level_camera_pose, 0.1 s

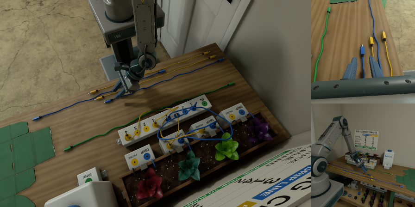R -174 669 358, -65 71 -29, -41 0 91, 29. Camera 714, 0 91 42, 100 0 0
R457667339435571471459500591029

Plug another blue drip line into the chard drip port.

R452668337435571472461500592029
